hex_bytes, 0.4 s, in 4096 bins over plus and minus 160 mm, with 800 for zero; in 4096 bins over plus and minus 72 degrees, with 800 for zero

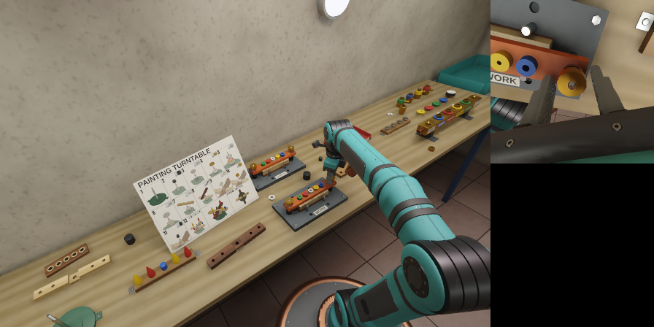R 276 749 772, 0 100 0, 53 0 85, 42. Base. Camera 840, -7 64 77, 99 11 0

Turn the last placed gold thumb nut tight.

7FC8028028078052AE9D3800800800
